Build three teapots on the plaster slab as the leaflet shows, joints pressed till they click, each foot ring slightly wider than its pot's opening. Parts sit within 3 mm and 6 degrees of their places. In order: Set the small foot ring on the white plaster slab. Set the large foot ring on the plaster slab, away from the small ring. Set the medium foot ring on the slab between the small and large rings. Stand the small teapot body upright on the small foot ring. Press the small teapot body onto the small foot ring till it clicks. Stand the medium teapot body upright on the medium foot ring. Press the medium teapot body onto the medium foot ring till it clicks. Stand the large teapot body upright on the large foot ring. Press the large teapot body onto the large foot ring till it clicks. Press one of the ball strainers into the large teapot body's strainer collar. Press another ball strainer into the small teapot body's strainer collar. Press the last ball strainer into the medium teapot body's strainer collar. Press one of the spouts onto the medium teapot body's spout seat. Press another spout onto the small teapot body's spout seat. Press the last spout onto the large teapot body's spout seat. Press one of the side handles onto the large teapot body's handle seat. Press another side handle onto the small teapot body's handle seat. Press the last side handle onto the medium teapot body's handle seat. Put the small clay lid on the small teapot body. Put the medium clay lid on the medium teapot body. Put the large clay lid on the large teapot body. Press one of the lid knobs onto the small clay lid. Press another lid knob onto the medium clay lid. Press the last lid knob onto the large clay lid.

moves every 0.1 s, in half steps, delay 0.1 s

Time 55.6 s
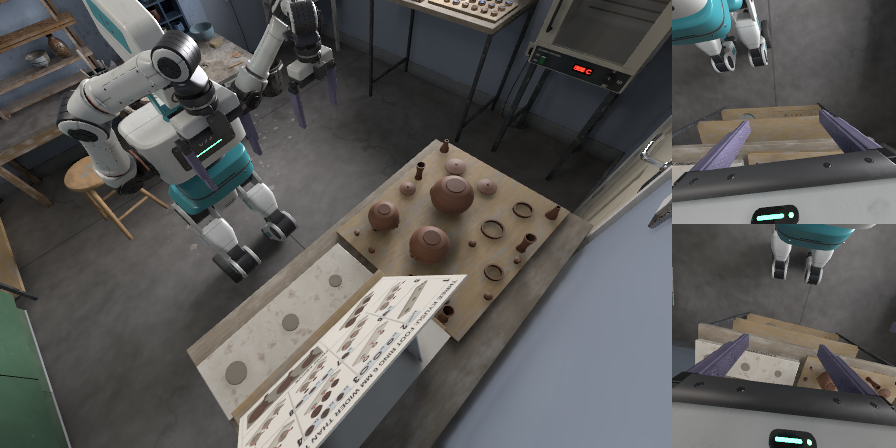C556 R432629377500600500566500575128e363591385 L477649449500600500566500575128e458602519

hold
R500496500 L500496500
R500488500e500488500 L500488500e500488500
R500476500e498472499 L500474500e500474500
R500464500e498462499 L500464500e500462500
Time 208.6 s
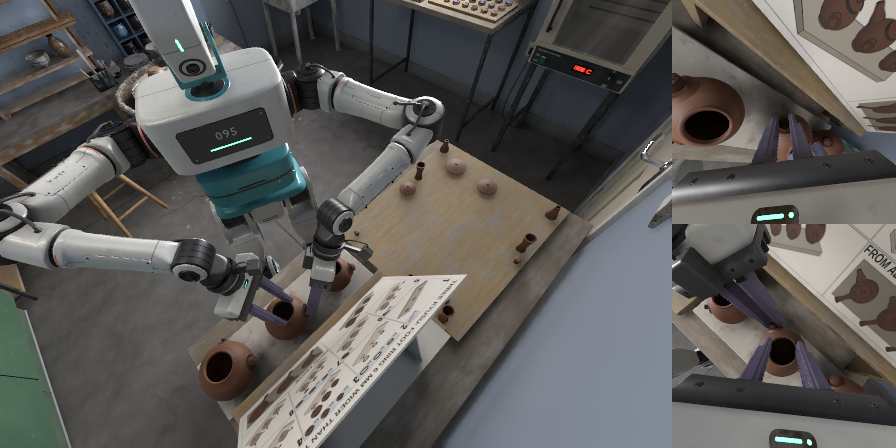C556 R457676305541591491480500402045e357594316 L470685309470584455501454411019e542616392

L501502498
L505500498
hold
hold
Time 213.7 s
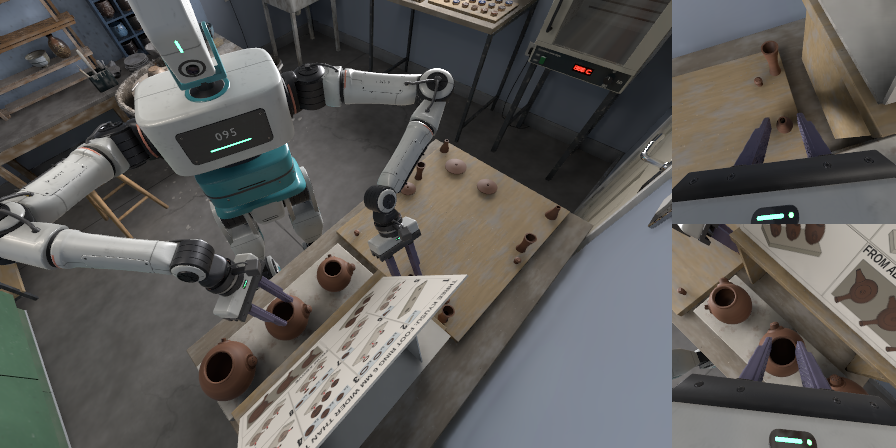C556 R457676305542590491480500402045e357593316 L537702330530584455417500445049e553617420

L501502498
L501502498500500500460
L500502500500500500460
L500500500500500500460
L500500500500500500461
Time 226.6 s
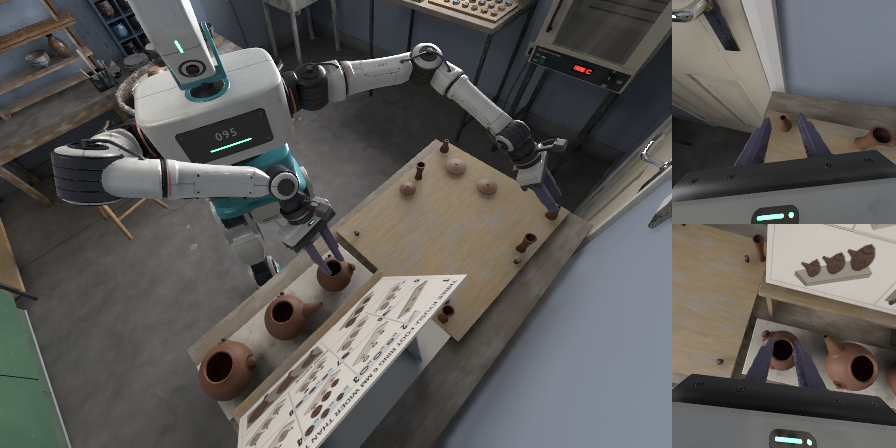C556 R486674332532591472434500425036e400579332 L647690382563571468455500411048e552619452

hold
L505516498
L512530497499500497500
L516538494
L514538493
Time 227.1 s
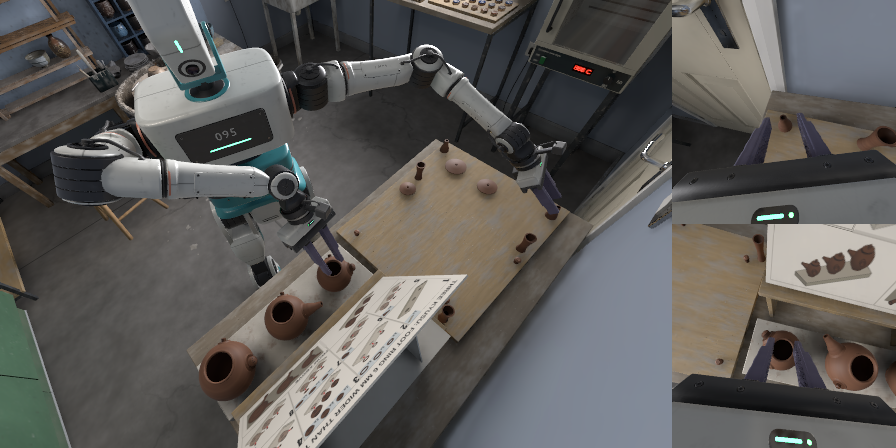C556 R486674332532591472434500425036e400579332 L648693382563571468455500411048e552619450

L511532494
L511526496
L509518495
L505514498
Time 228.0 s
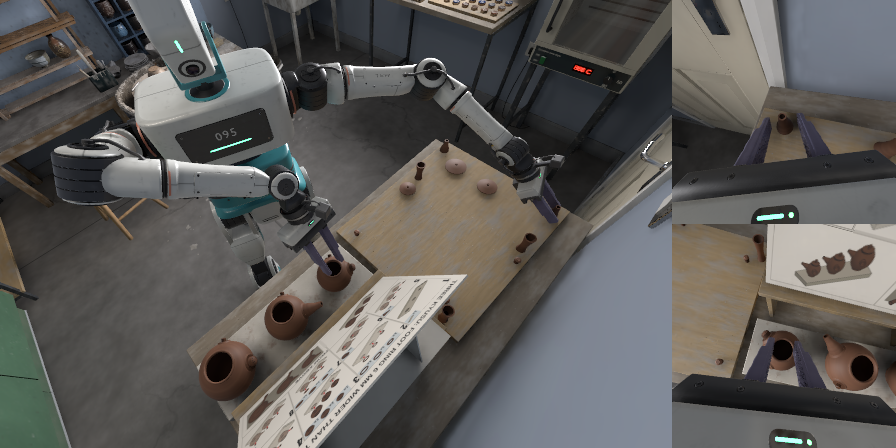C556 R486674332532591472434500425036e400579332 L651702380564570468455500411048e553623442

L500500500500500500460
hold
L500500500500500500460
L500500500500500500490
L500500500500500500490
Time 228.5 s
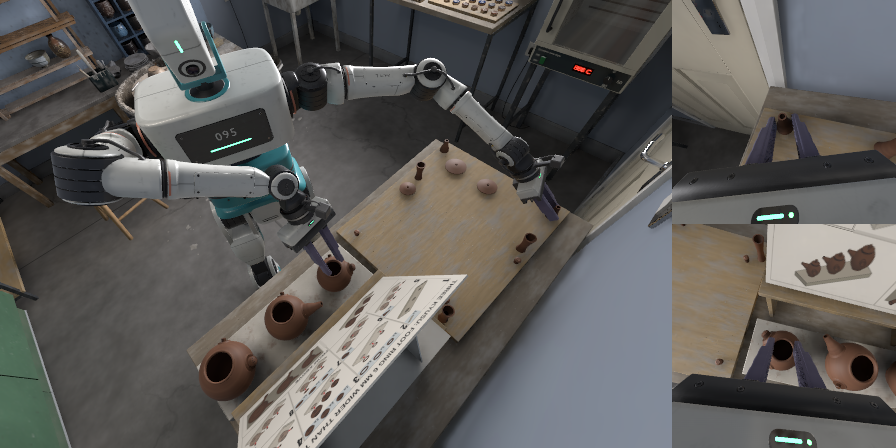C556 R486674332532591472434500425036e400579332 L652702380564570468455500411029e553623442

L500500500500500500490
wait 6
L499496497
L500490496
L501480498
L495470497501500503500
L461460489500498509500
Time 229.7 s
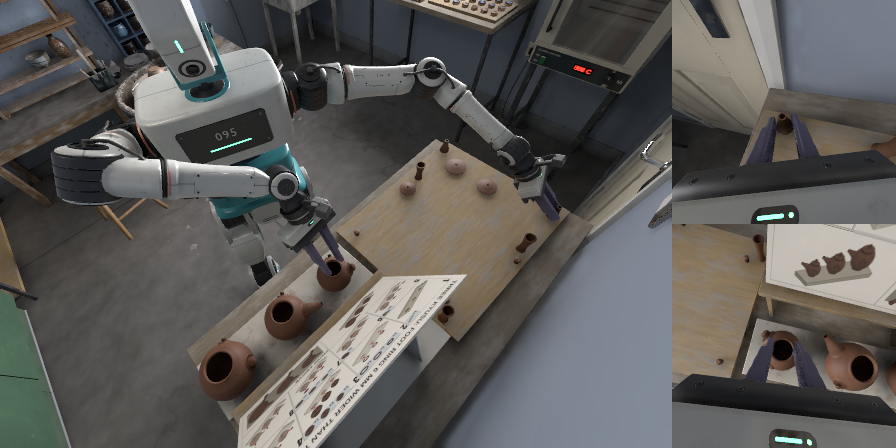C556 R486674332532591472434500425036e400579332 L651700380564570468455500411029e553623443

L426456479501492516500
L405462476504488520500
L397472474504488524500
L394480472503488526500
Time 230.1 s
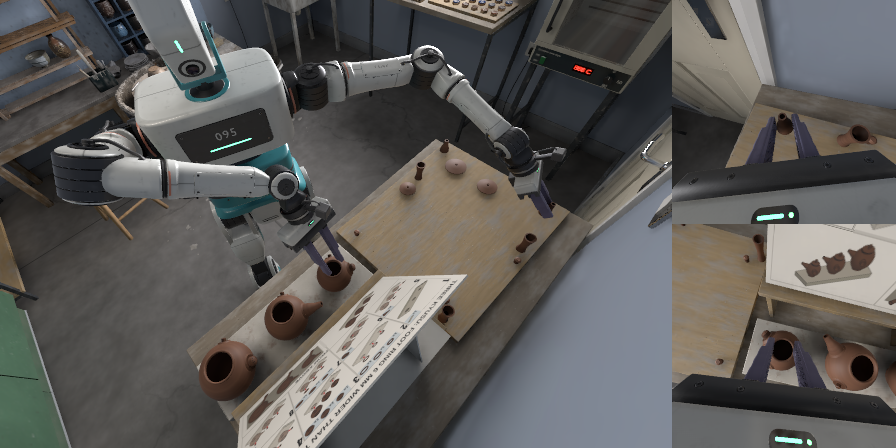C556 R486674332532591472434500425036e400579332 L638691376558577472460497409029e553619450

L390486471503486528500
L388488470504486529500
L388490470504486529500
L389490468504486529500
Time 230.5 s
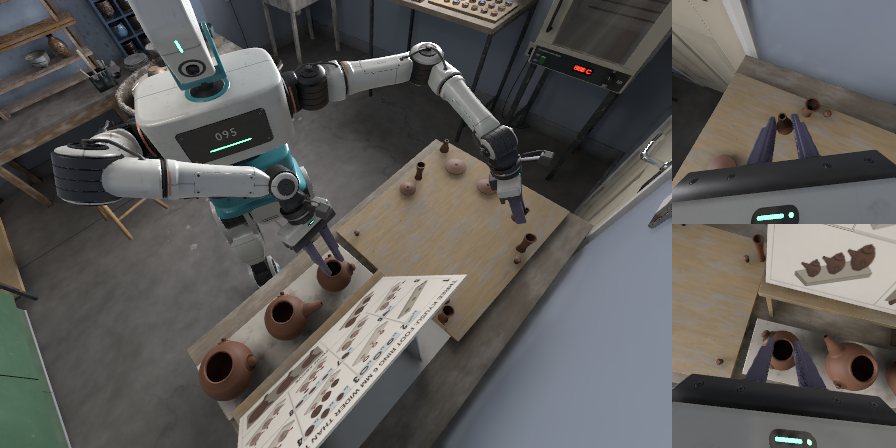C556 R486674332532591472434500425036e400579332 L615687370545587479470492405029e552617451

L386492469504488529500
Re500500500 L386492469504488529500e505490471
L386492469503486528500
L386492469503486528500
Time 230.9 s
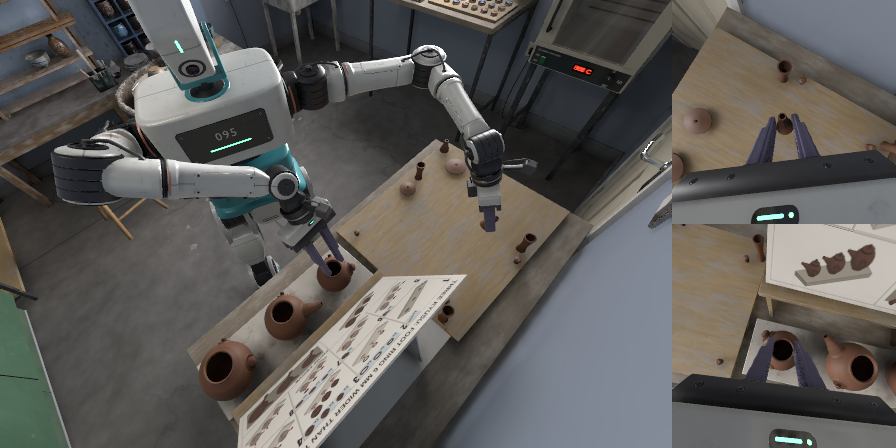C556 R486674332532591472434500425036e400579332 L591685363528595485481490402029e553616446

L388494470505488527500
L389494468505488527500
R501502498 L387494467503486528500
R503512499 L388496470503486528500
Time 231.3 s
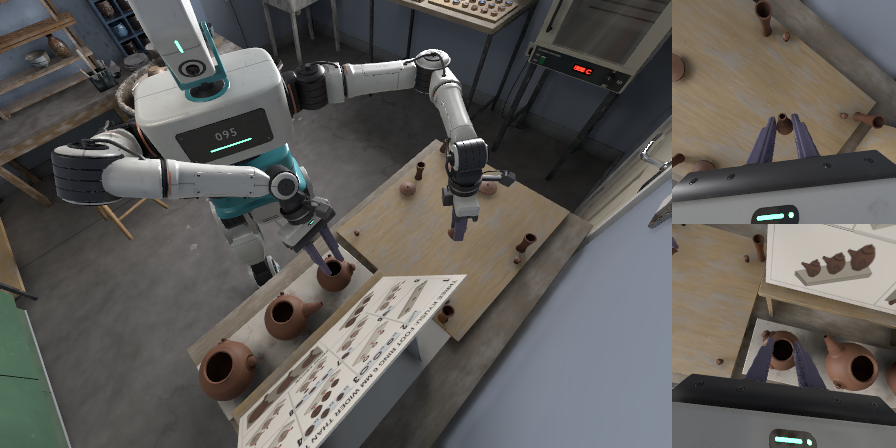C556 R486674332532591472434500425036e400579332 L566683356511599489493490401029e554616438

R503520499497500501500 L388496470503488526500
R501520498e510506502 L388498470505488527500e498496457
R501516498500500500500 L389498468503488528500e497496459
R500514500 L389498468503486528500e496500461
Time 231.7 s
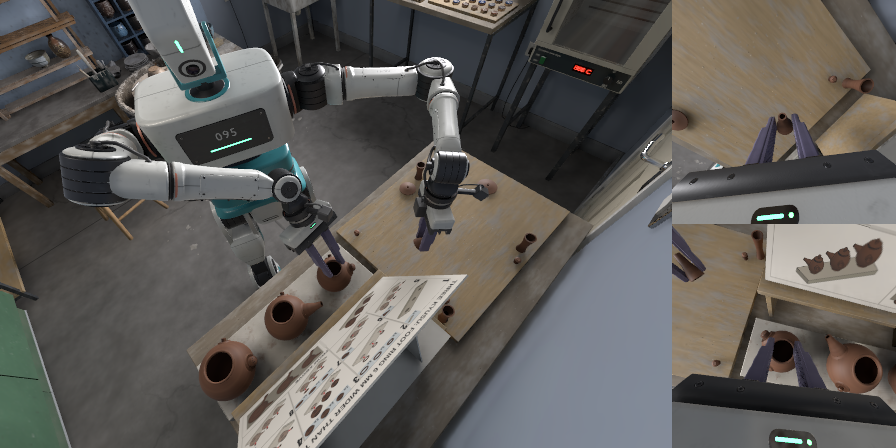C556 R486678332531591471434499425036e402581332 L542682349492599492505493400029e554616429

R500514500 L388500470503486526500
R500514500 L389504468503488526500
R500516500 L395510469503488526500
R500518500 L417516475503490521500
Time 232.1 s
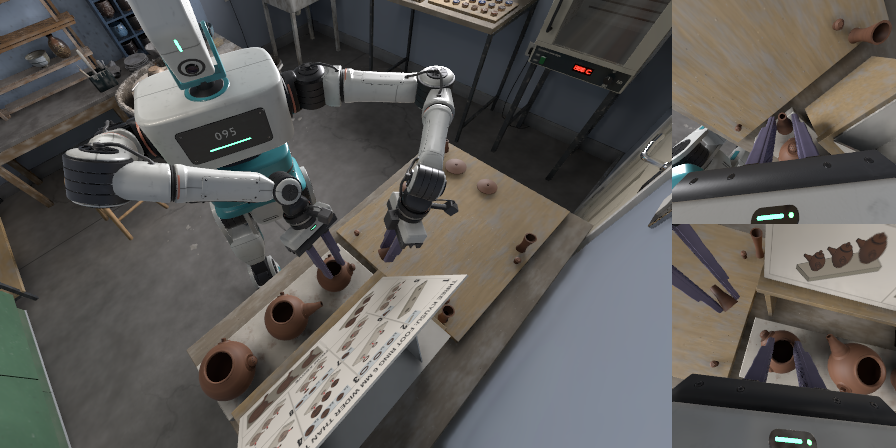C556 R486679332532590471434499425036e403582332 L517682342474596493516497401029e553616420

L442518482501492516500
L471512491
hold
L503502499499500502500
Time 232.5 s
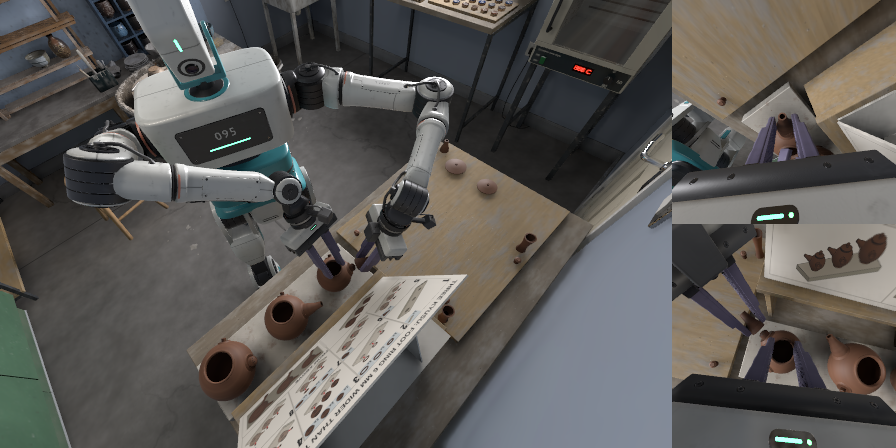C556 R486679332532590471434499425036e403581332 L503685338463593492522501402029e552619415

L503502499
hold
hold
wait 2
L504502497
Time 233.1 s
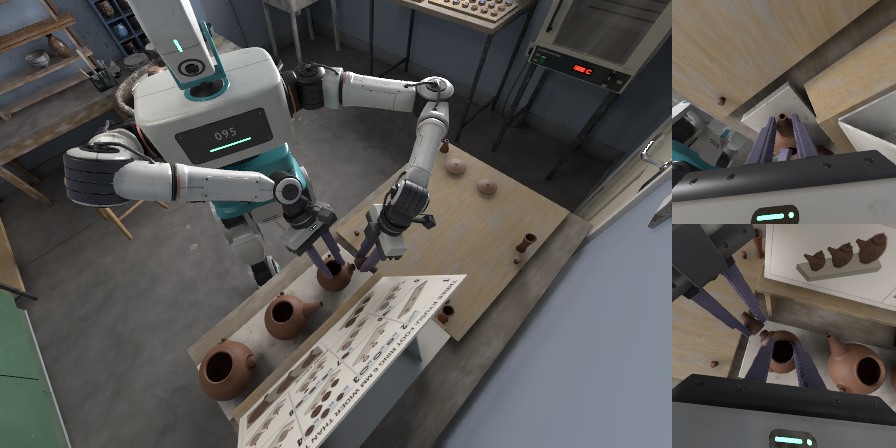C556 R486679332532590471434499425036e403581332 L503685339462592492522500402029e552620415

hold
hold
hold
R500524500504500502500 L496502498
R499530497503500504500 L493504497501500498500
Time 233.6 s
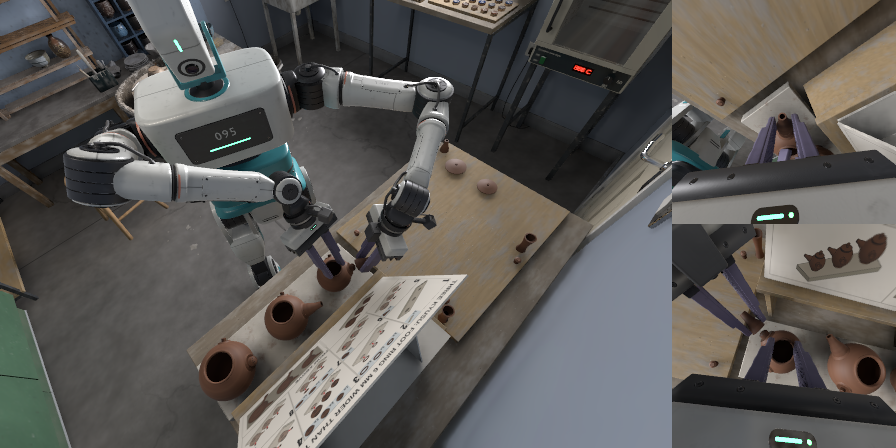C556 R486679332531590471434499425036e403581332 L504686338462592492522500402029e552620415

R497534496 L489508495
R497538496 L487508494
R497540496 L487508494
L490508493
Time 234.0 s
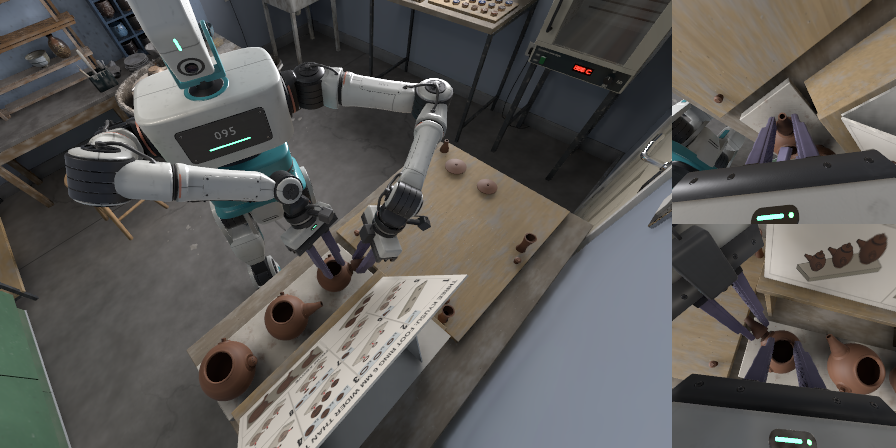C556 R486679332531590470434498425036e403582332 L501686338464593492522500402029e552620414

L492508494
L493508497
R501540498505500503500 L486510496501502503500
R504538500 L478516494
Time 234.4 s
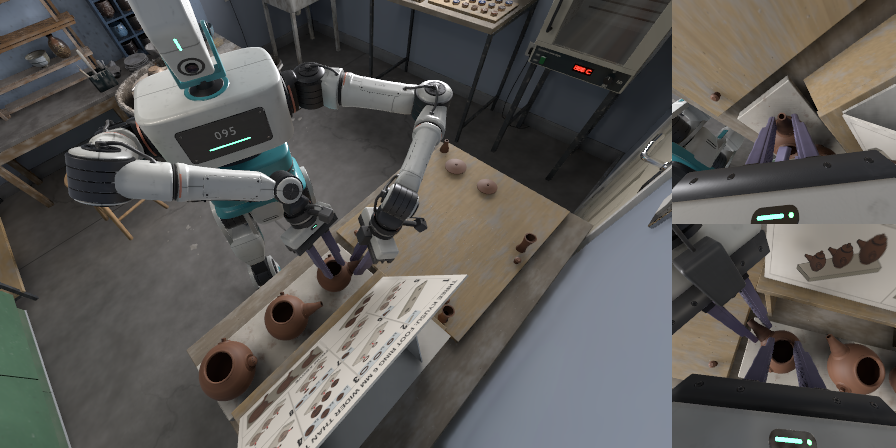C556 R486679332531590470434498425036e403582332 L499687337464593492522500403029e551620412

R506538501 L469520495500502504500
R510538502505498498500 L463524494
L465526495501504507500
hold
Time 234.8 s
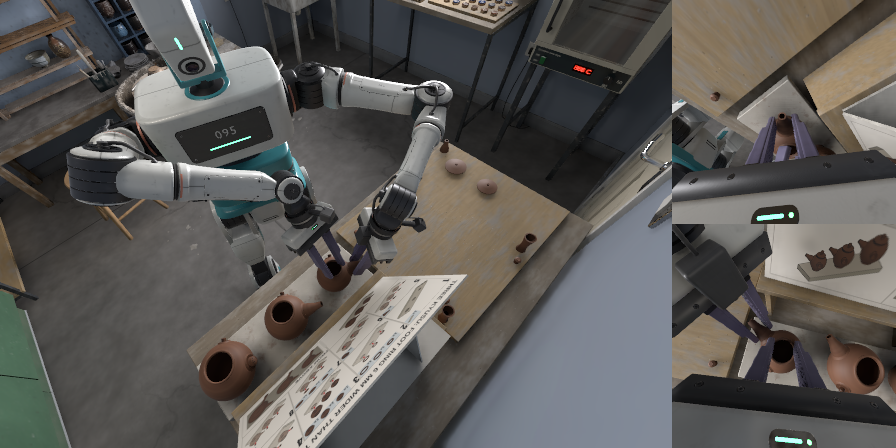C556 R487679332530591470434497425036e404582332 L499687337465593492522499402029e551620412

hold
R506538501 L474518494500502504500
R504538500504500500500 L484512497501502503500
R501538498 L490506498501500503500
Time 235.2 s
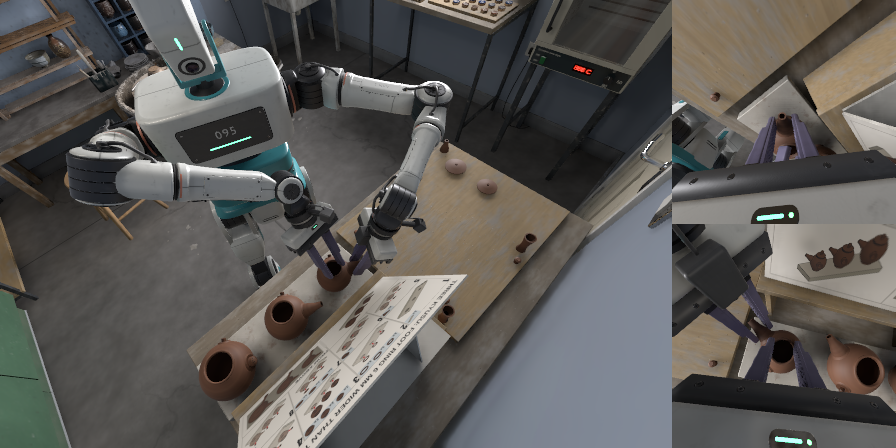C556 R486679332530591470434498425036e403582332 L499687337465593492521500402029e551620411

R497540496 L496502498499500502500
L501500498
L504498497
L504498497502500501500
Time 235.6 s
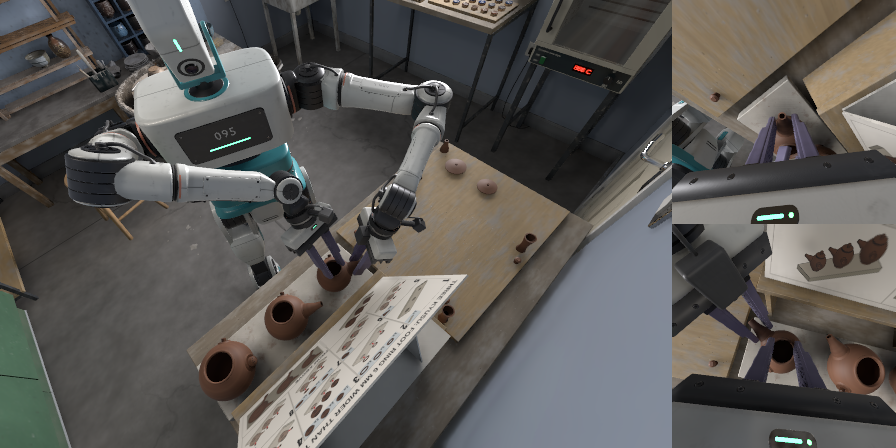C556 R486679332531590470434498425036e403582332 L499687337465593491521499402029e551620412

R497540496 L505498498
hold
hold
R498522499 L503500499
R500508500503502499500 L501500498500500500514
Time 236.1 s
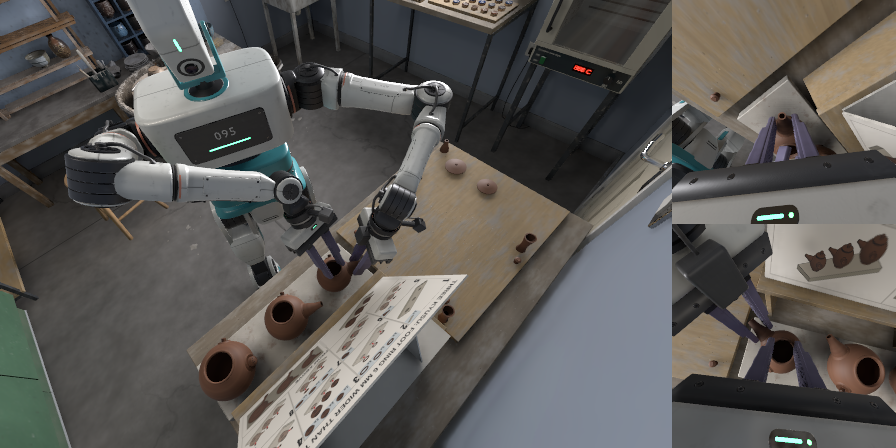C556 R486679332531590471434498425036e403582332 L499687337465593492521500402029e551620412

R500506500
hold
R502506501503500499500
R500504500
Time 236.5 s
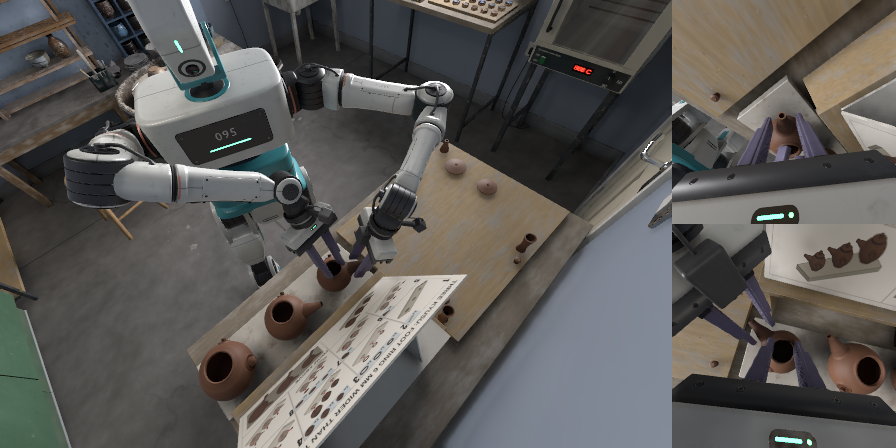C556 R486679332531590471434499425036e403582332 L499687337465593492521499402043e551620412

R499494502500498500500 L509494500
R497482501497498501500 L519484502
R498470499 L531470505
R500462500 L535460510
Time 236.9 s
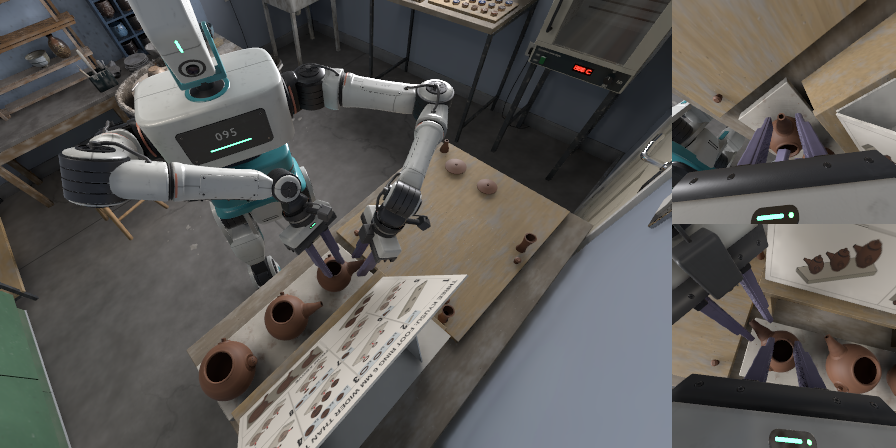C556 R486677332531590471434499425036e402581332 L501685337465593492522500402043e551619413

R500448500 L528444506e506476511
R500436500e490488502 L516434503e501470503
R500442500e485474508 L502442501
R499458497 L492460498
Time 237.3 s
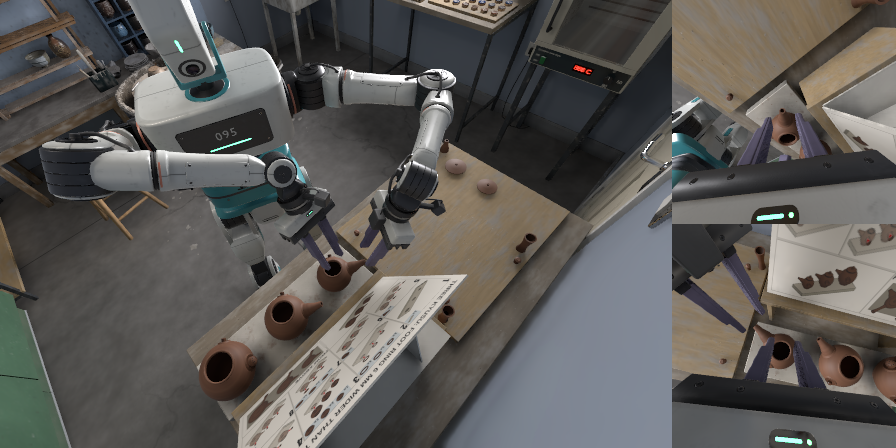C556 R486666332531590470434498425036e398577332 L507673339465593492522499402043e552615416

R501478498 L492480498
hold
hold
hold
hold
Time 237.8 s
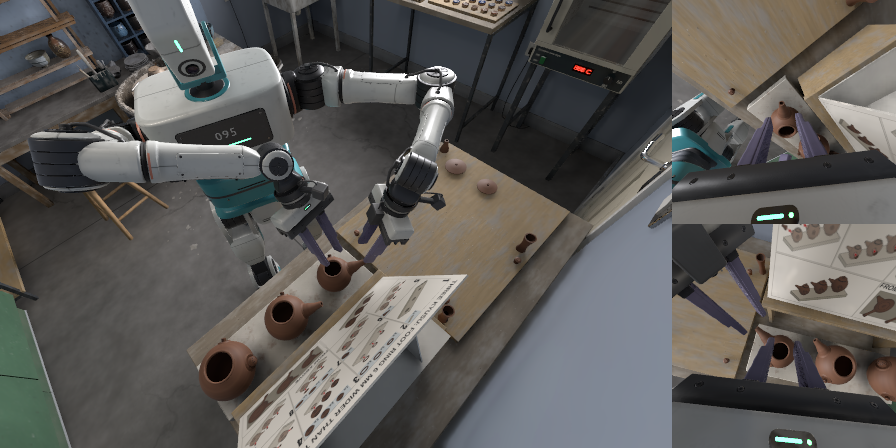C556 R486660332531590471434498425036e397573333 L506668338465593492521500402043e552612415

hold
R500502500
hold
R500502500
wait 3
B500500505
B500500518
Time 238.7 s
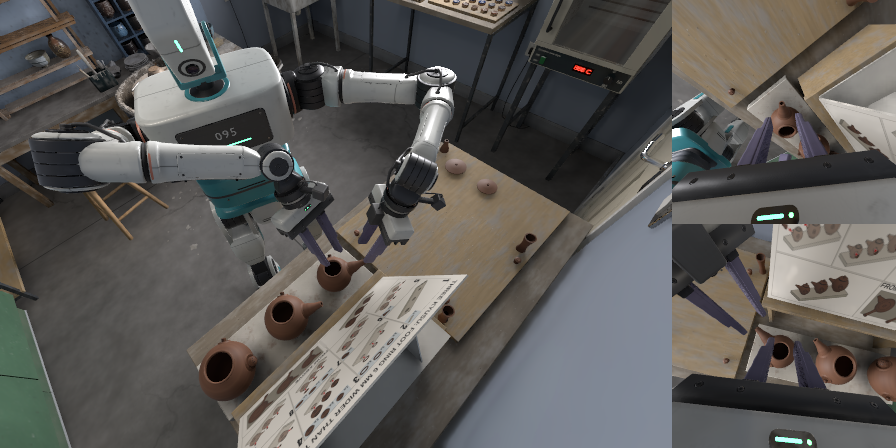C556 R486660332531590471434498425036e397574333 L506668338465593492522500402043e552613415

B500500536
L501500503 B500500551
R503500504 L503500504 B500500559
B500500560
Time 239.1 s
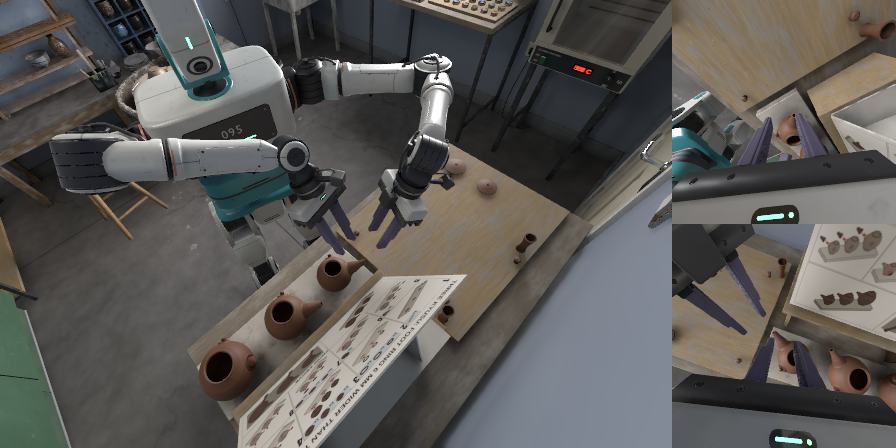C556 R497660341535590475444498417036e406574332 L515668350466593488533500406043e552613428

B500500553
B500500539
R499500497 B500500520
L497500496
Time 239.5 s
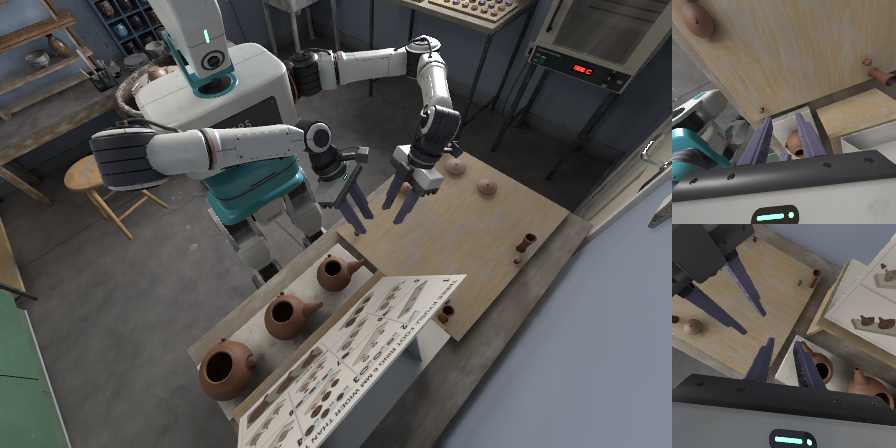C556 R507660353538590479455498411036e421574332 L525668364468593483546499411043e550613450

R497502496
hold
R500500500
hold
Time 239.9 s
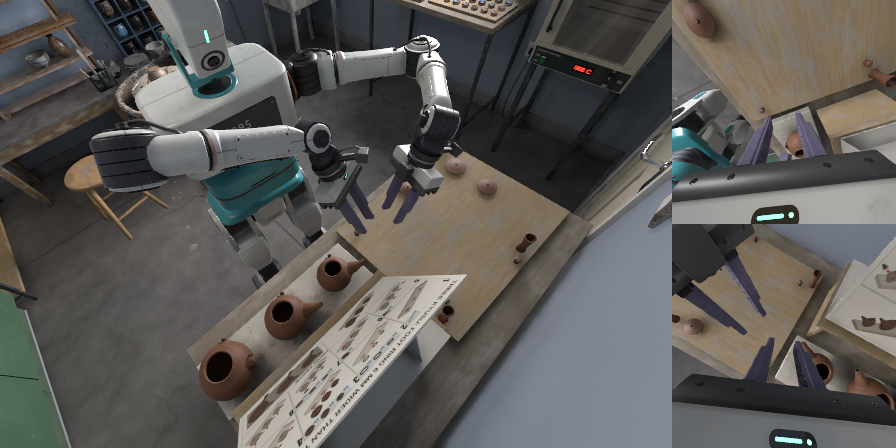C556 R508661353538590480456498410036e421574331 L525668365468593483546500411043e549613451

hold
R497500496502502501500 L503502504501500498500
R478502481505508503500 L517506525504500491500
R454504461512514508518 L533512553509498485506
R435506445516520512500 L545518574515498478500
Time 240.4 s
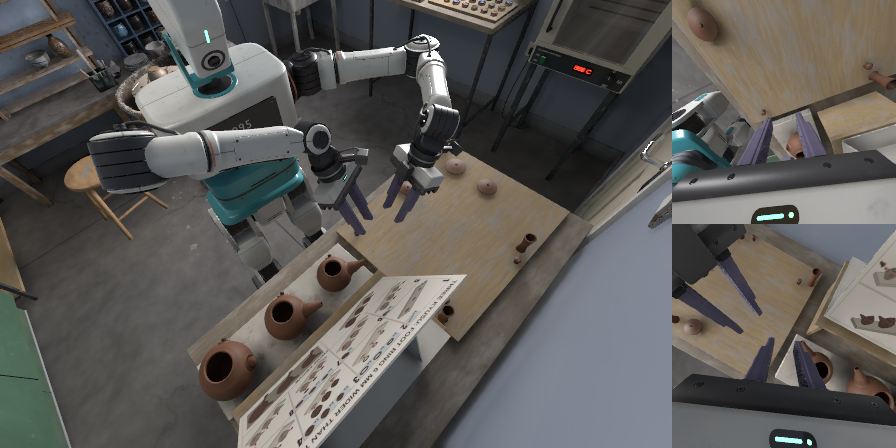C556 R506661352537591481454500411036e420574330 L526668367471594484546499411043e549612452

R425506434518524513500 L554520587517498473500
R420504430520526514500 L560518594516498470500
R418502431520526514500 L560516594518496471500
R419502432520526514500 L560516594518496471500
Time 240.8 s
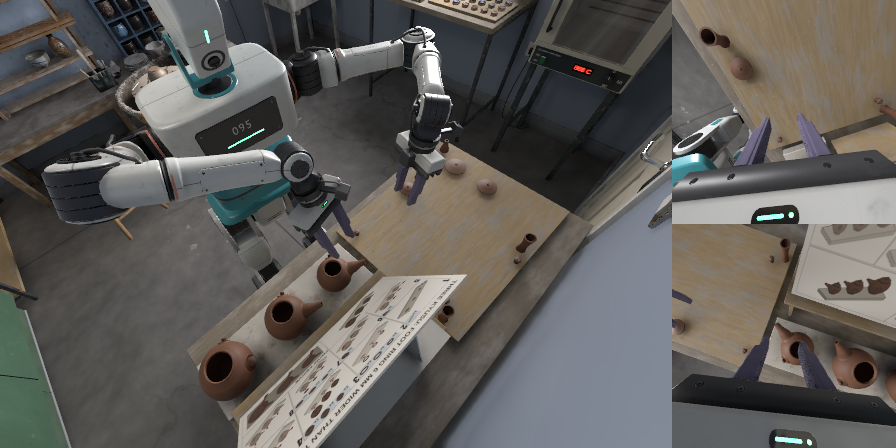C556 R493662340527595487441505419054e406576319 L536672383487599493548500412049e548612464

R419502432520526514500e429512467 L560516594517498473500
R419500432518526513500 L559516596517498473500
R421498432518524513500 L557514595518498471500
R421500432520524514500 L557512595518498471500
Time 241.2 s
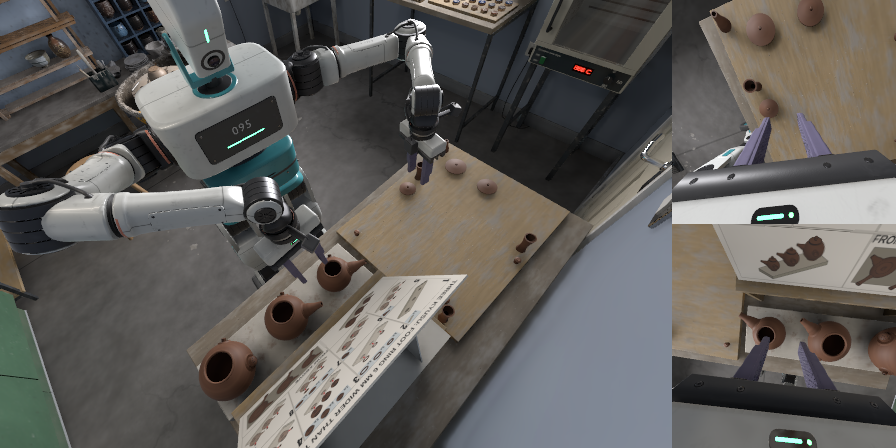C556 R473662323515599499424511436054e390579311 L551676406511599507550501413049e545613476

R422500431520526514500 L558512593518496471500
R421500432520526514500 L560514594518496471500
R421500432520526514500 L560516594518498471500
R421500432519526516500 L558516593518498471500
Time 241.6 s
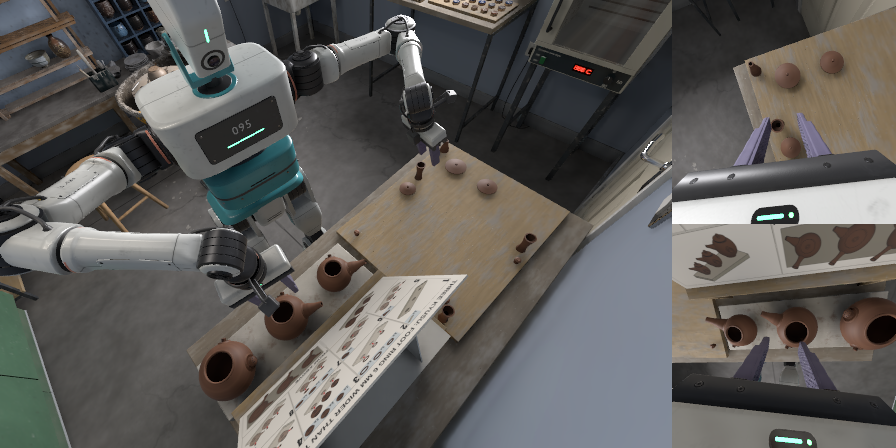C556 R455662308507599513412512453054e377585306 L563679427532593520552501415049e539615488

R421502432517524515500e471516495 L556518592518496471500
R424504431518524513500e478516496 L555524590517496473500
R426506432518526513500e487520494 L554530583517498473500e474506532
R423514433520526514500e495526491 L542532561514498475500
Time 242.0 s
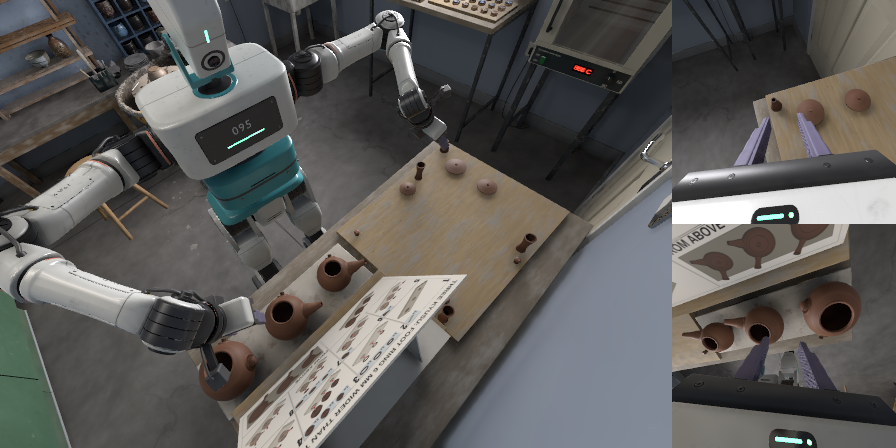C556 R438662293501596527404508473054e369589305 L575683447549581533554501416049e532616499

R428520438518524513500 L527530537510500483500
R447528453515518511500 L512520517506500492500
R469530472509514509500
R486520487504508506500
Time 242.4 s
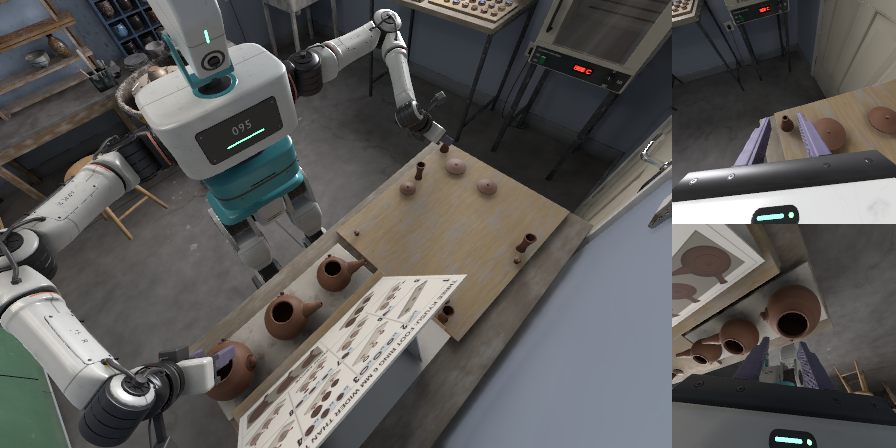C556 R425665281499592539401503490054e369596303 L582689457559571539555501416049e530616500

hold
hold
hold
hold
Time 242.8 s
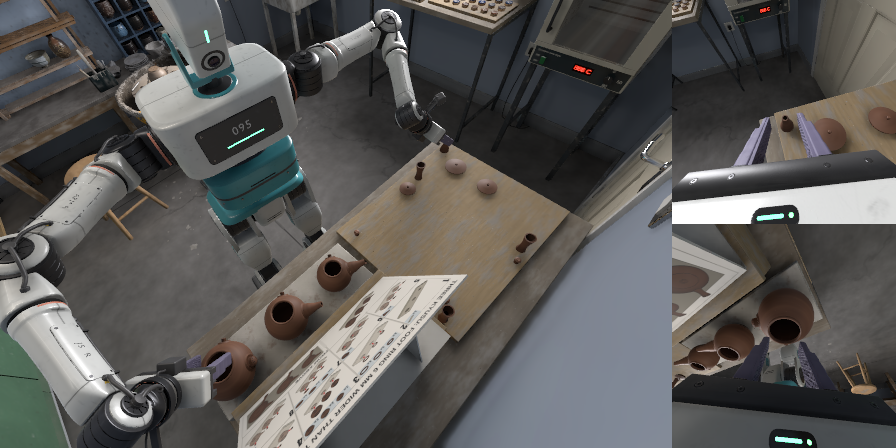C556 R422668278497591542400500494054e371597302 L582689457559571539555500416049e530616500

hold
hold
L500498500
hold
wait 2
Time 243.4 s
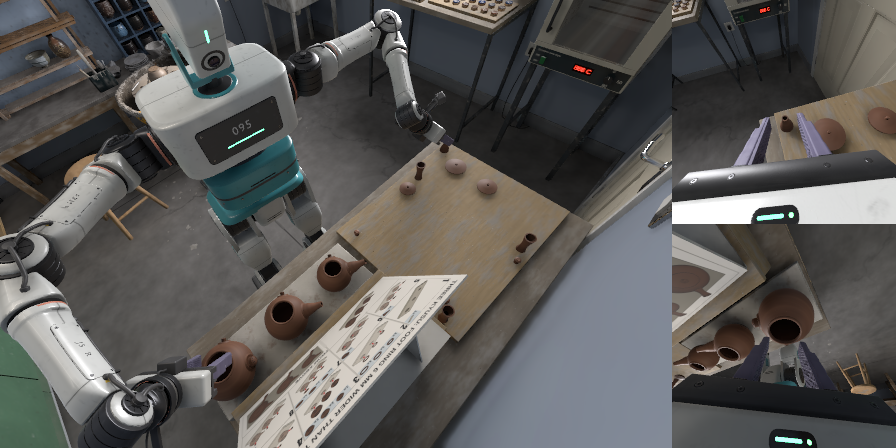C556 R422668278497591542400500494054e371597302 L582689457559571539555500416049e530616500

L507518503
L515538507
L515544507498500499500
L513538506
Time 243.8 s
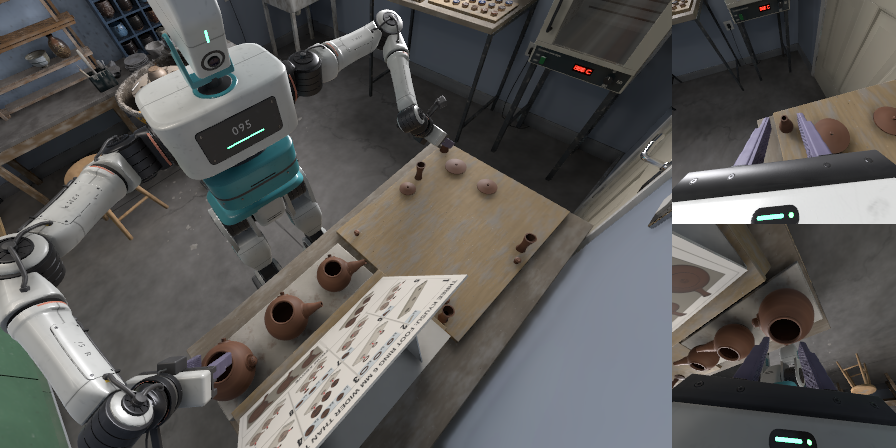C556 R422668278497591542400500494054e371597302 L584694458559571539555500417049e531617499

L513532506
L510526507
L506520505
L504514502
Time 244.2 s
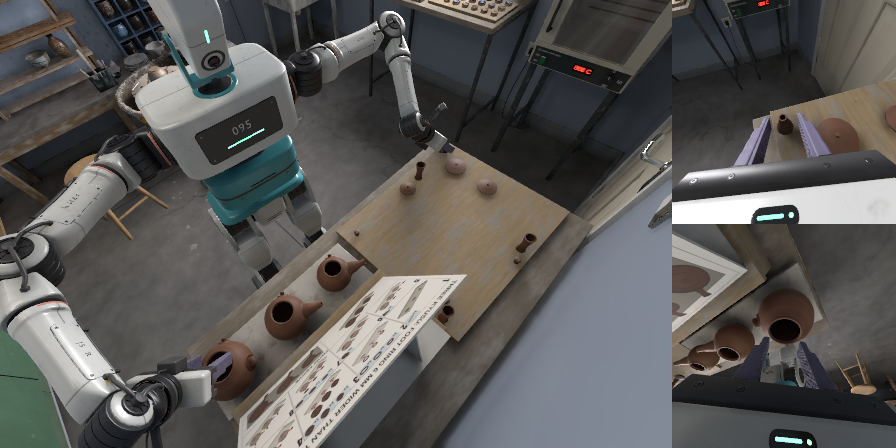C556 R422668278497591542400500494054e371597302 L586701459559571539555500417049e533617498

hold
hold
L500500500500500500460
L500500500500500500460
L500500500500500500460
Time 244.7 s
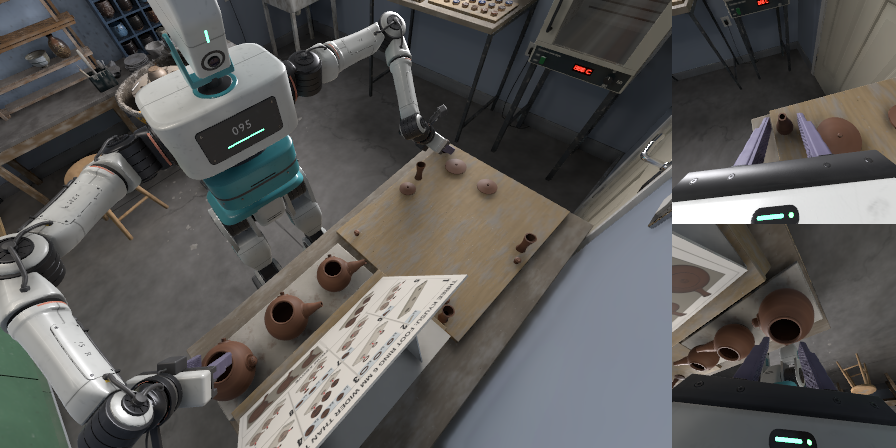C556 R422668278497591542400500494054e371597302 L587702459559571539555499417049e533617497

L500500500500500500460
L500500500500500500470
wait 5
L500492500
L500484500
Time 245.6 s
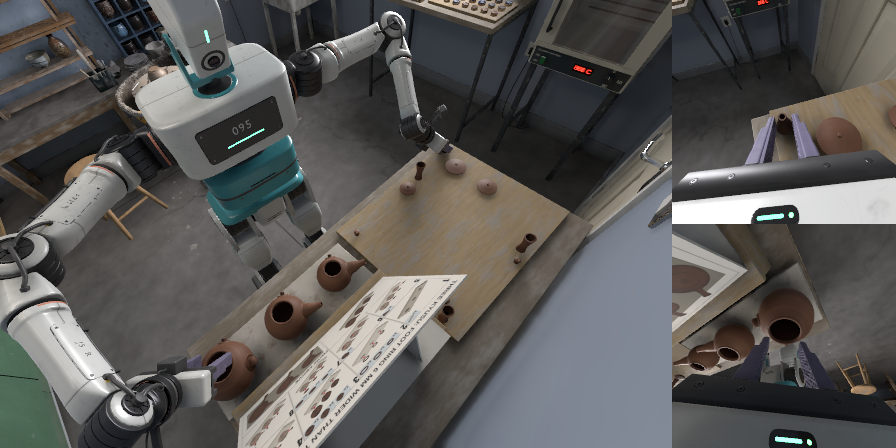C556 R422668278497591542400500494054e371597302 L587702459559571539555500417030e533617497

L500476500
L499466497
L490442484498502504500
L478418468494506508500
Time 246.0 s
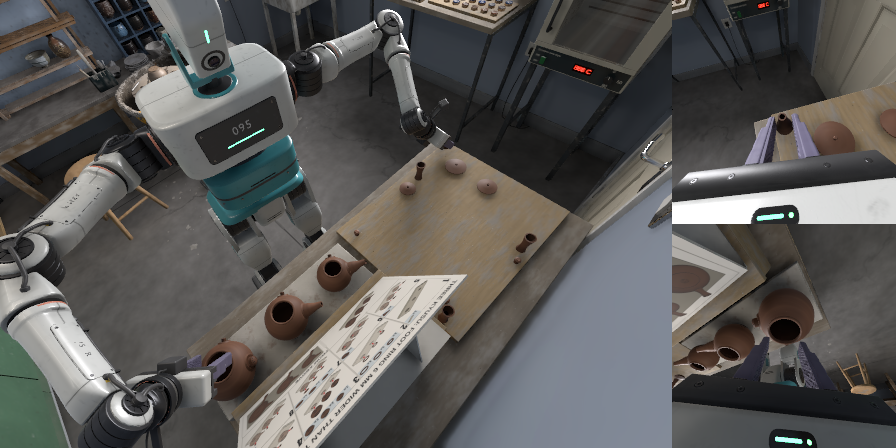C556 R422668278497591542400500494054e371597302 L587697459559571539555499417030e531616499

L464418446492508512500
L453432430492510512500
L448446418490510511500
L443454414490510513500
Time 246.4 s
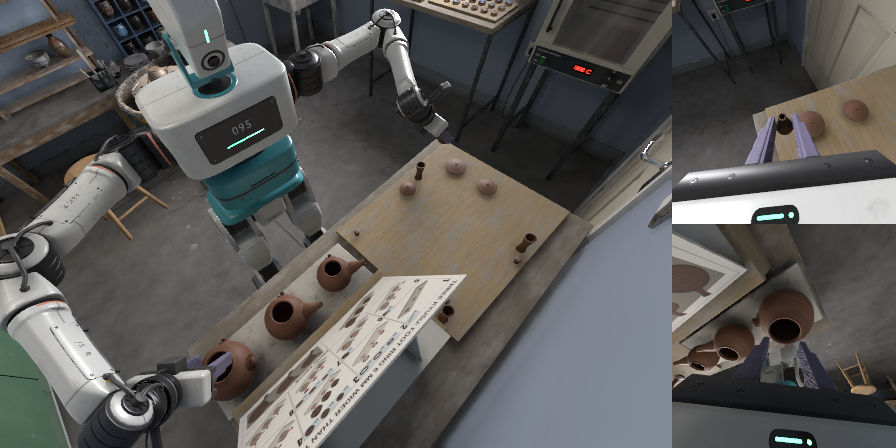C556 R422668278497591542400500494054e371597302 L578679446555578530549498413030e530616500

L439462412490510513500
L438468410490510513500
L438472410491510514500
Re500500500 L437474409491512515500e537482429
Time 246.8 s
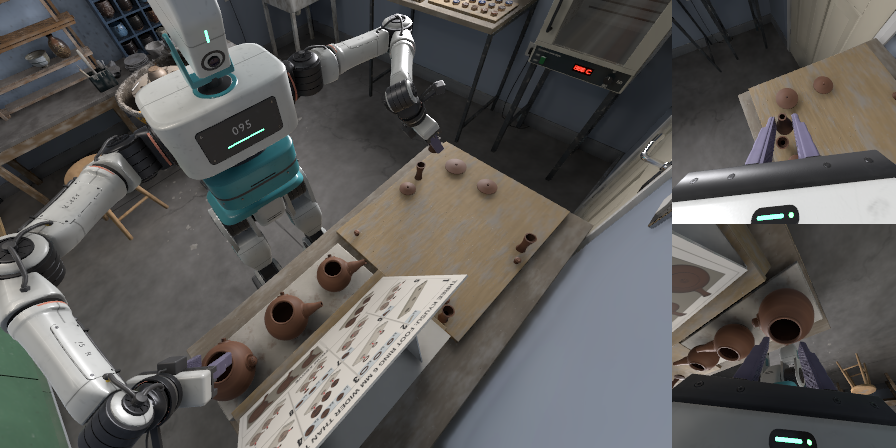C556 R422668278497591542400500494054e371597302 L566671429551584520543496410030e538616490

L435478408489512515500
L435480408490510513500
L435484408490510513500
L436484406489510515500
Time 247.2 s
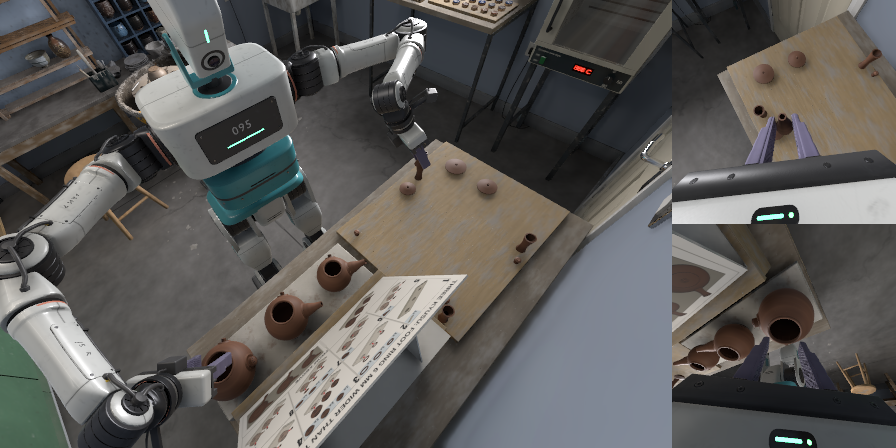C556 R422668278497591542400500494054e371597302 L552666409543590510536493407030e546612473

L433486407489510515500
L433488407489510515500e508482417
L433490407490512513500e502478419
L431490406488512512500
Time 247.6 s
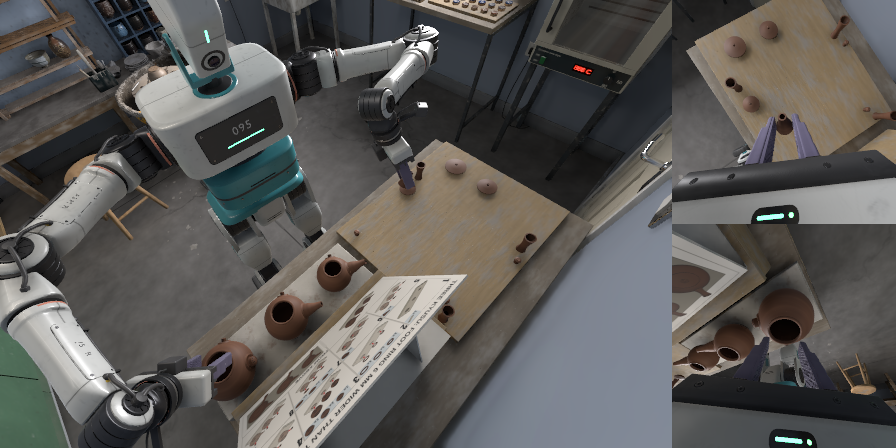C556 R422668278497591542400500494054e371597302 L536662386533594499529489405030e549608454

L431492406487510514500
L431494406489510515500
L430496408490512513500
L430496408488512512500
